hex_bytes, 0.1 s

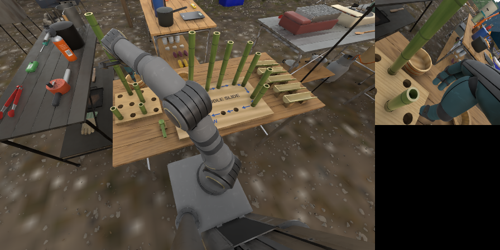R -252 387 507, 0 100 0, -23 0 97, 41, tips 13 13 104, 18 66 105, 3 66 105. Base. Head -17 59. Camera 592, 0 86 52, 100 0 0

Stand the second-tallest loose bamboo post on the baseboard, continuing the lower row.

82280E84E7FD8017E27E6800800800800800800800800800800800800800800
